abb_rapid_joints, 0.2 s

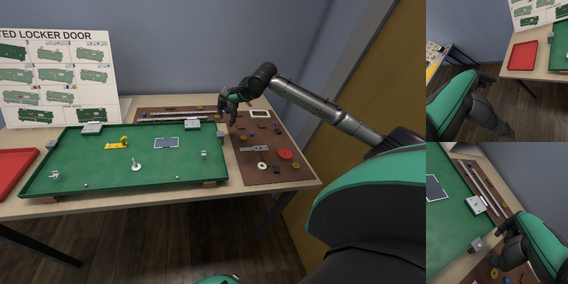R joints 31 67 -22 108 57 -67 24, 524 -349 116, 0 -1 -100, 100 6 -1, 24, tips 15 19 124, 15 73 125, 6 43 74, -10 41 66, -21 39 59. L joints 70 106 -49 131 78 -73 51, 399 399 260, 1 -1 -100, -94 -34 -1, 96, tips 15 12 123, 21 -106 124, 4 -106 125, -13 -107 122, -28 -104 102. Torso joints 265. Base. Head -30 40. Camera 118 -43 496, 60 -38 -70, -49 -87 5
T_ROB_R: MoveAbsJ [31.2,66.9,-22.2,108.3,57.0,-67.1,23.8], vmax, fine, tool0;
T_ROB_R: g_MoveTo 24.2;
T_ROB_R: Set_thumb [15.3,18.9,124.3];
T_ROB_R: Set_index [15.3,72.9,125.4];
T_ROB_R: Set_middle [6.3,43.4,74.2];
T_ROB_R: Set_ring [-9.6,40.8,65.9];
T_ROB_R: Set_little [-20.7,39.2,59.3];
T_ROB_L: MoveAbsJ [70.3,105.8,-48.9,130.8,77.8,-72.8,51.2], vmax, fine, tool0;
T_ROB_L: g_MoveTo 96.0;
T_ROB_L: Set_thumb [15.1,12.0,123.1];
T_ROB_L: Set_index [21.1,-105.7,124.2];
T_ROB_L: Set_middle [4.0,-106.2,125.3];
T_ROB_L: Set_ring [-12.5,-106.9,121.5];
T_ROB_L: Set_little [-28.1,-104.4,102.2];
Set_torso [264.8];
Set_base [0.0,0.0,0.0];
Set_head [-29.7,39.6];

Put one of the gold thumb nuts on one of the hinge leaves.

T_ROB_R: MoveAbsJ [23.1,76.9,-17.7,104.7,71.0,-57.0,11.0], vmax, fine, tool0;
T_ROB_R: g_MoveTo 17.9;
T_ROB_R: Set_thumb [15.3,19.9,124.3];
T_ROB_R: Set_index [15.3,71.9,125.4];
T_ROB_R: Set_middle [5.3,43.4,74.2];
T_ROB_R: Set_ring [-9.7,39.8,65.9];
T_ROB_R: Set_little [-21.7,39.2,59.3];
T_ROB_L: MoveAbsJ [70.1,105.7,-48.9,130.8,77.7,-72.8,51.3], vmax, fine, tool0;
Set_base [-0.1,0.0,0.0];
Set_head [-29.6,39.6];
